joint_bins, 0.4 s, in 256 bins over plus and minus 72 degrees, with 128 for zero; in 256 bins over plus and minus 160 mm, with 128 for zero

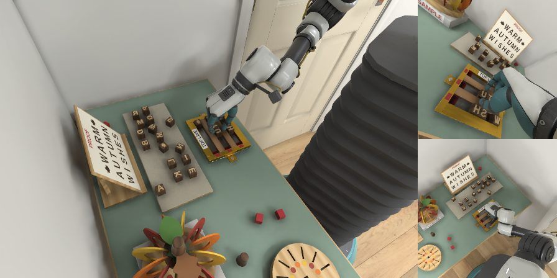R joints -32 28 113 -3 -47 45, 295 -375 38, 4 -1 -100, 93 -35 4, 14, tips 16 27 124, 16 66 125, 7 45 63, -10 43 55, -22 41 51. Torso joints 438. Base. Camera 707 -90 597, -50 -38 -78, -68 73 8

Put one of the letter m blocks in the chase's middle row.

142 131 127 128 101 149 38 128 128 128 128 129 128 128 127 134 128 126 134 128 126 133 128 128 128 128
